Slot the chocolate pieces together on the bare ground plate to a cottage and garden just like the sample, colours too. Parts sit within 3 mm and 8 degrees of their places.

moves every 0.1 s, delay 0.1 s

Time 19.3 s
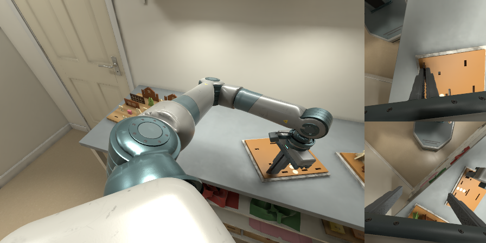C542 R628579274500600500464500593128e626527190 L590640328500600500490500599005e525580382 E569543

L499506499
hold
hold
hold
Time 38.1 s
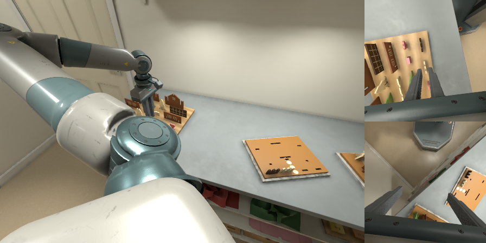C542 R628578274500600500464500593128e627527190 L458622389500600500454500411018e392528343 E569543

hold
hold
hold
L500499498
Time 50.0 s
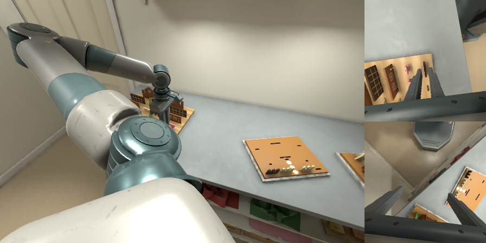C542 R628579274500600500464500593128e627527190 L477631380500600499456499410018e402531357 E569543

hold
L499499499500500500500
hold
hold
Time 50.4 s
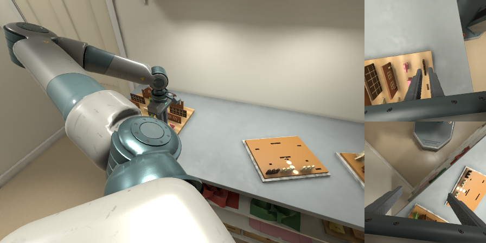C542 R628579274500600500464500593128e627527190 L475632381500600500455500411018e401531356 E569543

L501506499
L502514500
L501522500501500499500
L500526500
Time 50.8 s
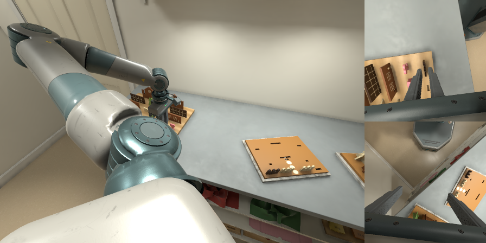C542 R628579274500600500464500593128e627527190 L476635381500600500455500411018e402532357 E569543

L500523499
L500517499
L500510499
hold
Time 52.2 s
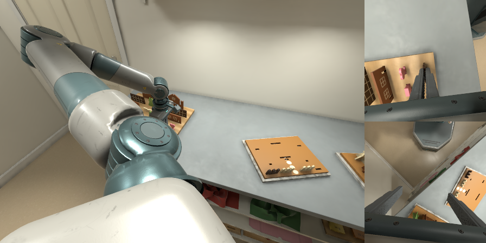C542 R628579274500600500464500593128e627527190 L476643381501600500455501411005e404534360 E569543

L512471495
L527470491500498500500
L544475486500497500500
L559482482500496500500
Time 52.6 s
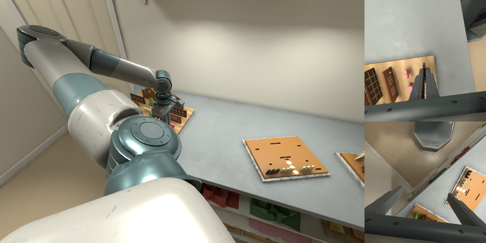C542 R628579274500600500464500593128e627527190 L481635380501600501456501410005e404533360 E569543

L567489480500495500500e550525548
L569492479500495500500e557531549
L570494478500494500500
L570494478500494500500
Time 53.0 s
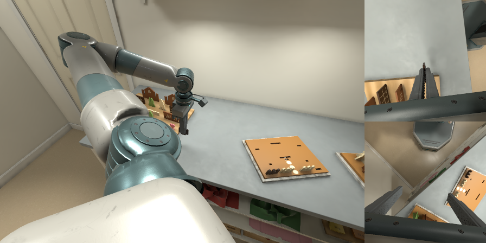C542 R628579274500600500464500593128e627527190 L502631373500600501461500408005e418540374 E569543

L570494477500493499500
L570495478500493499500
L570495478500492499500
L570495478500492500500
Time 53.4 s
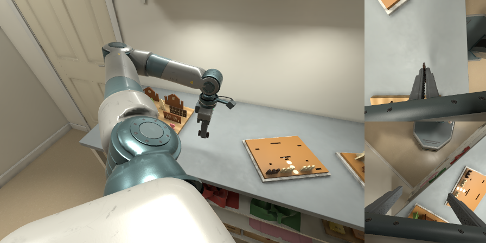C542 R628578274500600500464500593128e627527190 L525629367500600500469500405005e441551387 E569543

L570494478500492500500e584527518
L571494478500492499500e585523511
L570494478500492499500e582518506
L570494478501491499500
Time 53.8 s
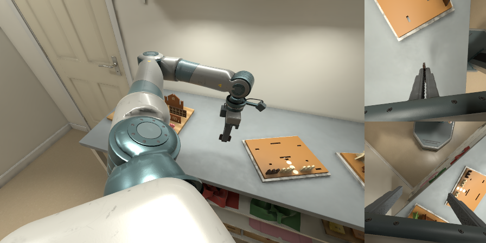C542 R628579274500600500464500593128e626527190 L548628360500600500478500403005e467560394 E569543

L570495478501491499500
L570495478501491499500
L570495478500492499500
L570494478500492499500
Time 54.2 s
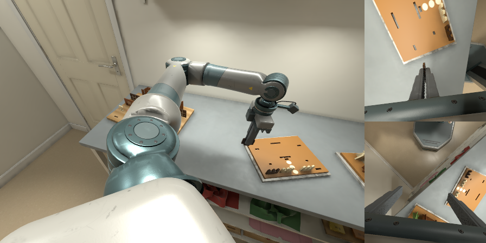C542 R628578274500600500464500593128e626527190 L571627353500600500488500401005e494565394 E569543

L570494478500492499500
L570494478500492499500
L570495478500493499500
L570494478501493499500
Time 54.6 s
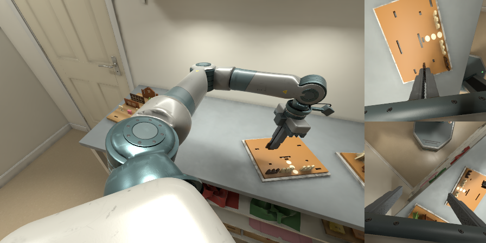C542 R628578274500600500464500593128e626527190 L594625347500600499497499400005e517568387 E569543

L570494479501493499500
L570495479501494499500
L569497479500494499500
L569501479501495499500
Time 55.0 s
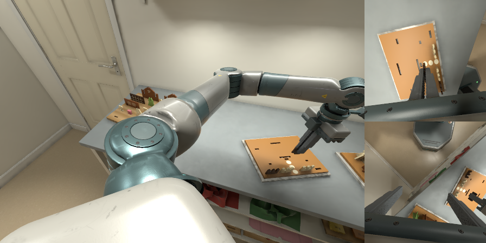C542 R627578274500600500464500593128e626527190 L618624340499600499504499400005e538568377 E569543

L567509479501495499500
L556520482
L538531488
L519535495500499498500
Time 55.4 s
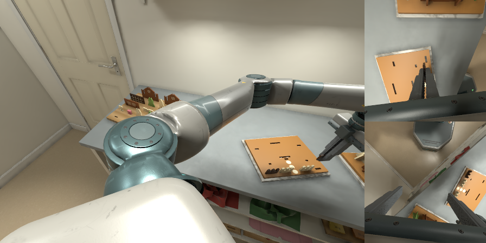C542 R627578274500600500464500593128e626527190 L638628334499600500510500400005e556567362 E569543

L506531499
L500521501
L499511500
hold
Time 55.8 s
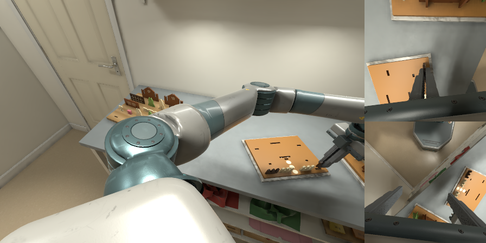C542 R627578274500600500464500593128e626527190 L642637333501600499510499401005e559572357 E569543

hold
hold
hold
hold
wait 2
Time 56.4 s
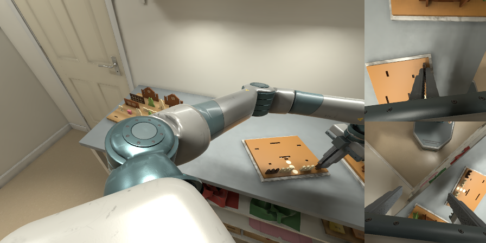C542 R627578274500600500464500593128e626527190 L642638333501600499510499401005e559573358 E569543

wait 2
L498499500
L498501500
L498503500
L499505499
L499505499
L499506499
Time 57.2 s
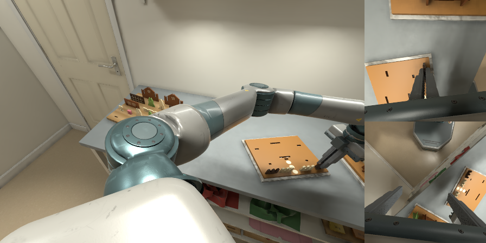C542 R627578274500600500464500593128e626527190 L641639334501600499510499401005e559573358 E569543

L499506499
L499506499
L499505499
hold
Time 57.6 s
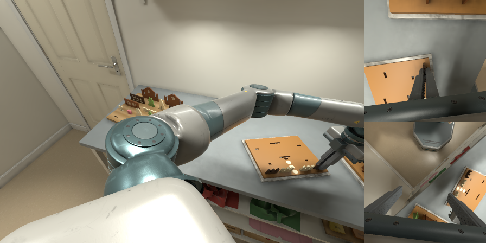C542 R627578274500600500464500593128e626527190 L641642333501600499510499401005e559575357 E569543

hold
hold
L499499499500500500513
hold
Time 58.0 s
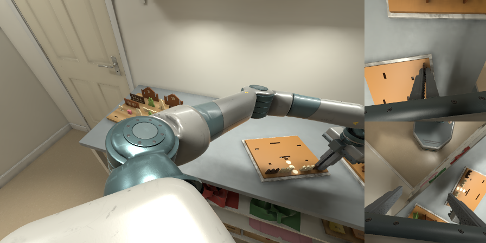C542 R627578274500600500464500593128e626527190 L642642333501600499510499401005e559575357 E569543

hold
hold
L499497499
L499489499
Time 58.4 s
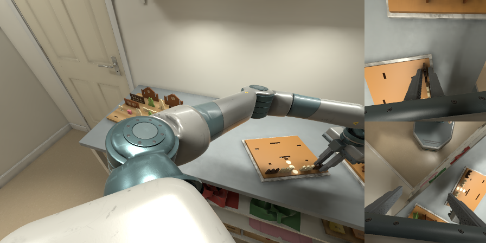C542 R627578274500600500464500593128e626527190 L641642333501600499510499401018e559575357 E569543

L497478500
L489467503
L478463507500501500500
L461469514500502500500
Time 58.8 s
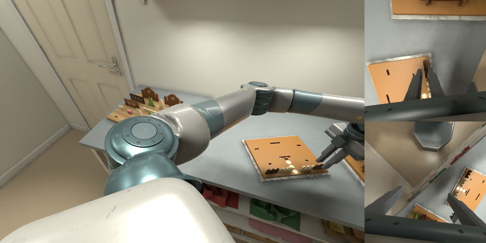C542 R627578274500600500464500593128e626527190 L640636334501600500510499401018e558572359 E569543

L447478519500504500500
L437488523500505501500
L433494525500506501500
L432497524499506501500
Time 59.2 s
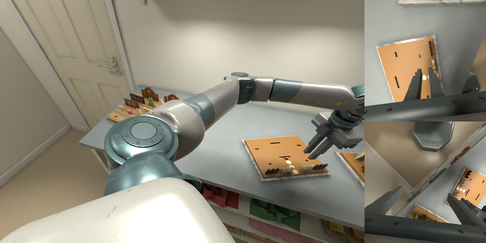C542 R627578274500600500464500593128e626527190 L624629340501600500506500400018e547570370 E569543

L431497524499506501500e441498536
L431498524500507501500e439496533
L431497524500507501500
L431498524500508501500
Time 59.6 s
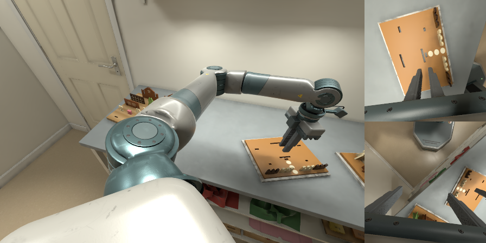C542 R627579274500600500464500593128e626527190 L602628348501600500498500400018e527569383 E569543

L432497524500508501500
L431498524500508501500
L431497524500508501500
L432497524500508501500
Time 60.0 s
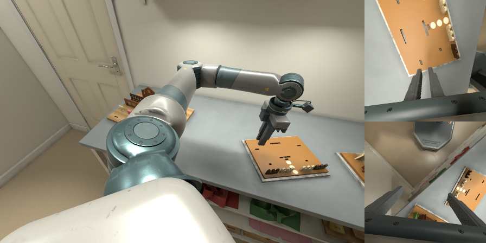C542 R628579274500600500464500593128e626527190 L580628357501600500489500401018e505567391 E569543

L432497523500509501500
L432497523500509501500
L432497523500508501500
L432497524500508501500
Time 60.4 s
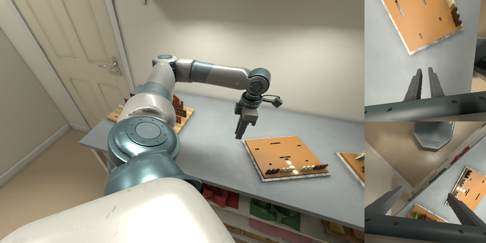C542 R628579274500600500464500593128e626527190 L558627365501600500480500402018e481563395 E569543

L433497524500508501500
L432497524500508501500
L432497523500508501500
L432497524500508501500
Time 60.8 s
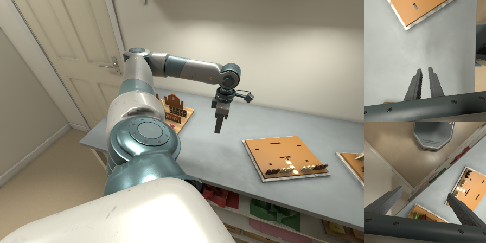C542 R628579274500600500464500593128e627527190 L536627373500600500471500404018e456556392 E569543

L433497524500507500500e433476473
L433497524500507500500e436477469
L433497523500506500500e437477465
L432497523500506501500
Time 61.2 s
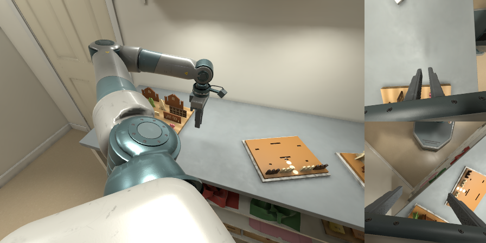C542 R628579274500600500464500593128e627527190 L514626381500600500463500407018e432548384 E569543

L433498523500505501500
L438501522500505500500
L445505519500504500500
L458510514e477492479
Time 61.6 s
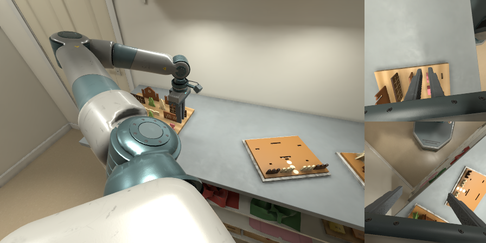C542 R628578274500600500464500593128e627527190 L493626389500600499457499410018e414539371 E569543

L472512509e487497488
L486509505501501500500e496501496
L493505502
hold
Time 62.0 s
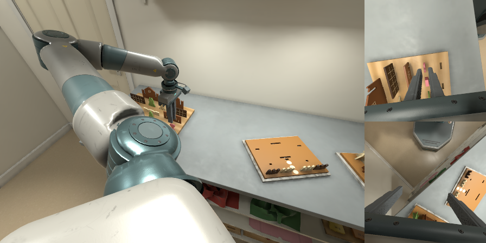C542 R628579274500600500464500593128e627527190 L484630393500600500456500410018e408537365 E569543

hold
hold
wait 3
L501499498
hold
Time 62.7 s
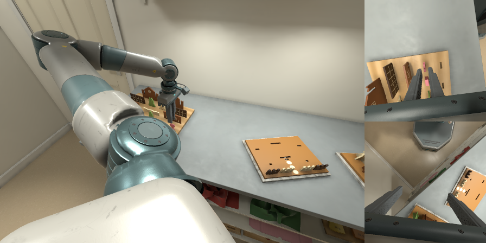C542 R628579274500600500464500593128e627527190 L484630393500600500455500410018e408537365 E569543

hold
hold
hold
L500507500
L501515500
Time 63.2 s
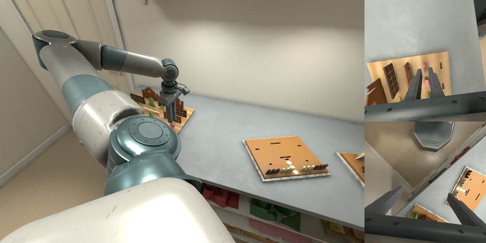C542 R628579274500600500464500593128e627527190 L484630393500600500455500410018e408537365 E569543

L501525500
L500529500
L500526499
L499519499
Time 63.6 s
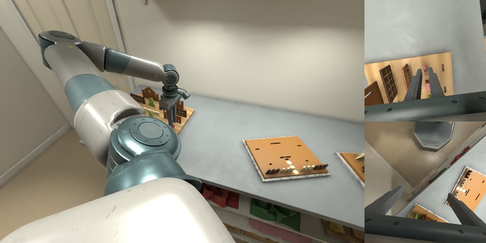C542 R628579274500600500464500593128e627527190 L485637393500600500455500410018e410538367 E569543

L499511498
hold
hold
hold
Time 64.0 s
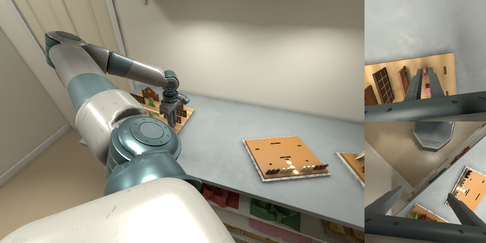C542 R628579274500600500464500593128e627527190 L485642393500600500455500410018e411539368 E569543

hold
L500499499500500500482
hold
hold
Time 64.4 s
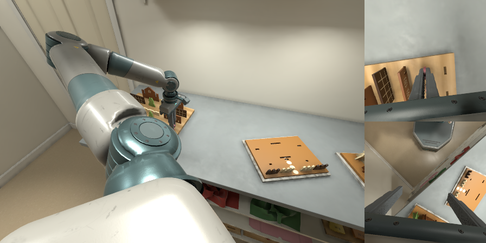C542 R628579274500600500464500593128e627527190 L485643393500600500455500410005e411539368 E569543

hold
L499495499
L499489499e497502498
L503480497e498502498
L509472494500499500500e498501499
L521471488500498500500e508504507
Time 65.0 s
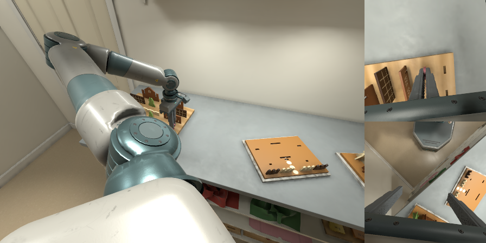C542 R628579274500600500464500593128e627527190 L485640393500600500455500410005e411539368 E569543

L537476480500496500500
L550484474500495500500
L558491470500493500500
L560496469500492500500
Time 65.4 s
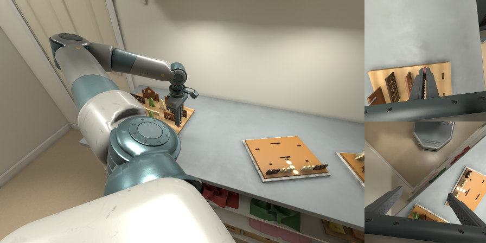C542 R628579274500600500464500593128e627527190 L495632388500600500459500409005e415541372 E569543

L560497468500491500500
L560498468500491500500
L560498467500490500500
L561498468500490499500
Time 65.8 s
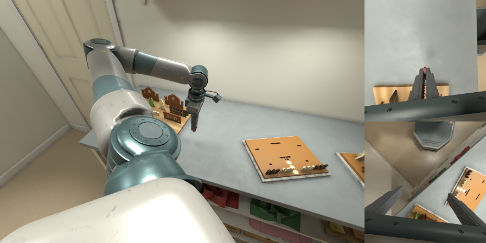C542 R628579274500600500464500593128e627527190 L515631378499600500468500405005e432547383 E569543

L561498468500489499500
L561498468500489499500
L561498468500489500500
L561498468500489500500e577520512
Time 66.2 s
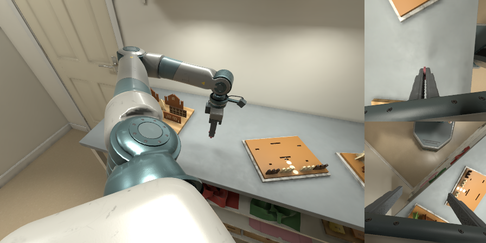C542 R628579274500600500464500593128e627527190 L535631368500600500479500402005e454556392 E569543

L561498468500489499500e578518506
L561497468500489499500
L560498468500489499500
L560498468500490499500
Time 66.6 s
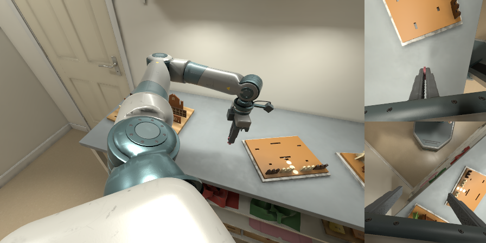C542 R628579274500600500464500593128e626527190 L555631358500600500492500400005e478563395 E569543

L561498468501491499500
L561499468501492499500
L561501468500492500500
L556505470500493500500
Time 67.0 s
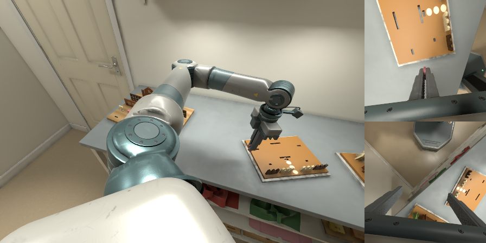C542 R628579274500600500464500593128e626527190 L575631348500600500503500400005e502567392 E569543

L547510474500495499500e553509480
L533514481501497499500
L519515489
L508513494500499499500
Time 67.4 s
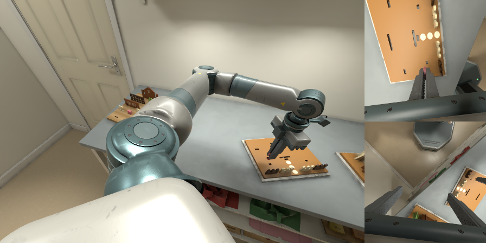C542 R627579274500600500464500593128e626527190 L591634340499600500509500400005e520571386 E569543

hold
hold
hold
hold
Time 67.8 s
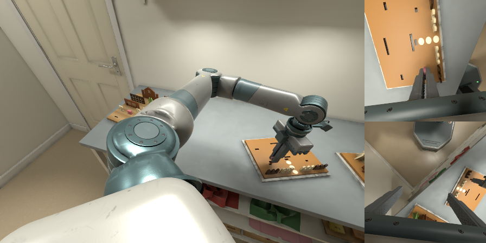C542 R627579274500600500464500593128e626527190 L594637339500600500510500401005e522572385 E569543

hold
L500501499
L500502499
L500504499
L500505499
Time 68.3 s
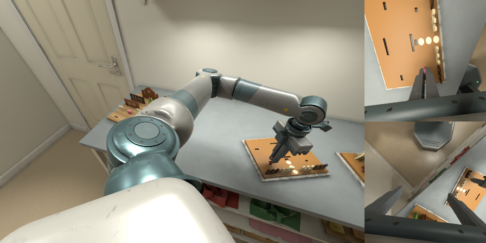C542 R628579274500600500464500593128e626527190 L594638339500600500510500401005e522573385 E569543

L499506499
L499506499
L499506499
L499506499
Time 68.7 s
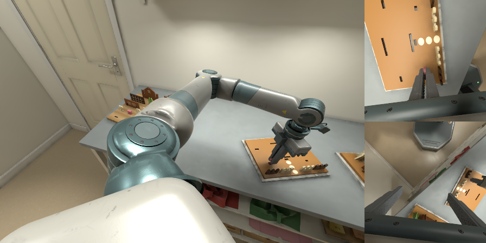C542 R628579274500600500464500593128e626527190 L594640339500600500510500401005e522574385 E569543

hold
L500502499
hold
hold
L499500499500500500513
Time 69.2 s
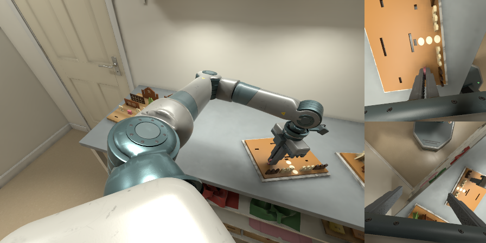C542 R628579274500600500464500593128e626527190 L594642339500600500510500401005e522575384 E569543

hold
hold
hold
L499497498
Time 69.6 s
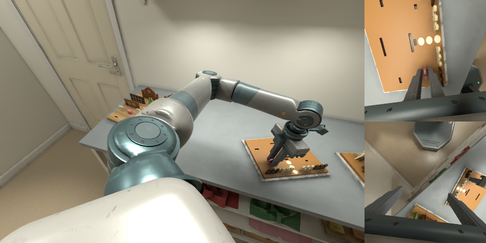C542 R628579274500600500464500593128e626527190 L594642339500600500510500401018e522575384 E569543

L499489498
L499479499
L491469503500498500500
L481463508500496500500
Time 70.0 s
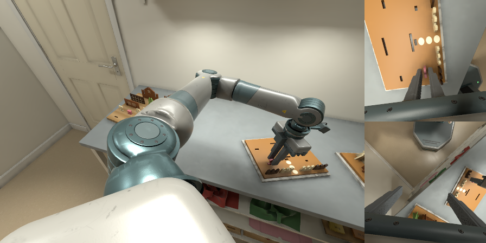C542 R627579274500600500464500593128e626527190 L594638339500600500510500401018e522574385 E569543

L464468516500492500500
L450476523500488500500
L441486528500484500500
L436491530500482501500
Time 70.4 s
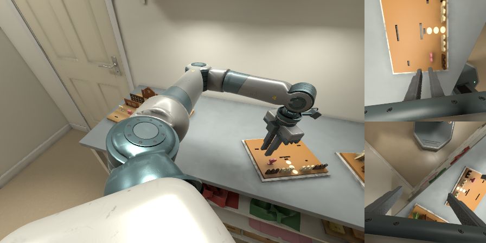C542 R627579274500600500464500593128e626527190 L582629345501600500520500402018e512569389 E569543

L436494530500480501500
L436495530500479501500
L436496529500478501500
L436495529500477501500
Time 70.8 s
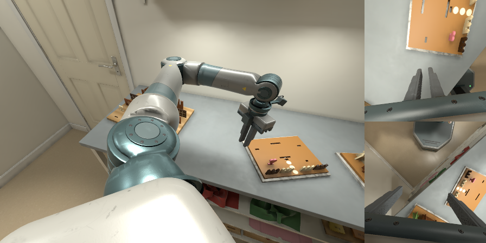C542 R628579274500600500464500593128e626527190 L562627355501600500541499409018e489565394 E569543

L438495529500476501500
L440495528500475500500
L442495527500475500500
L443495526500475500500
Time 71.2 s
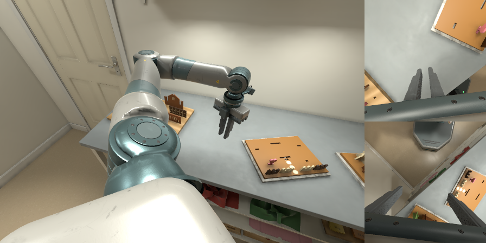C542 R628579274500600500464500593128e627527190 L542626365501600500565499424018e464559394 E569543

L445495525500476501500
L445496525500476501500e441481480
L446496524500476501500e445483477
L447496524500475500500e447484474
